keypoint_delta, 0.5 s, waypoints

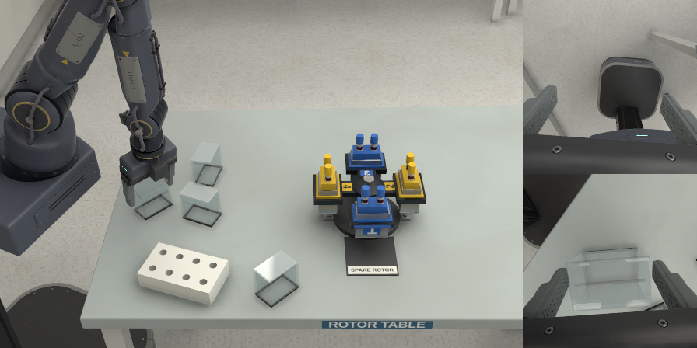R -289 962 1129, -15 98 17, 75 0 66, 88. L -626 652 1615, 0 100 0, 89 0 -46, 110. Base. Camera 1015, -3 64 77, 100 5 0

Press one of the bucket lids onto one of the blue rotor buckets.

R500500500521500518479500482 L500500500500500500500500500 B500500500
